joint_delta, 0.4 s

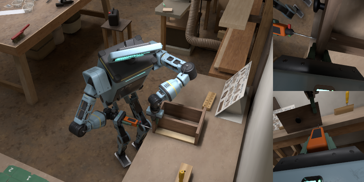R joints 49 48 -118 126 -93 -80 -74, 237 -108 788, 88 47 1, 47 -88 -1, 42. L joints 126 10 -108 106 94 -72 36, 401 -15 870, 0 0 -100, 86 52 0, 18. Torso joints 398. Base. Camera 1375 -778 2312, -62 40 -68, 58 81 -5

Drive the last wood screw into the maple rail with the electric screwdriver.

R505501502503505508500490 L501495499498497499494482 B500500500
